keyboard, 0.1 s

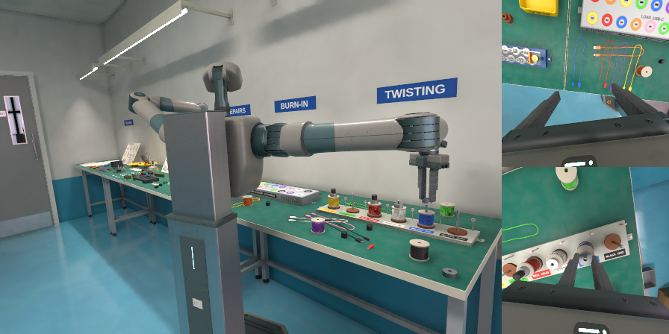R 646 327 1056, 0 100 0, 30 0 -95, 31. L -286 173 1710, 0 100 0, 85 0 -53, 128. Base. Camera 456, -1 16 99, 100 6 0

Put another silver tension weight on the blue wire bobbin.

R> x10
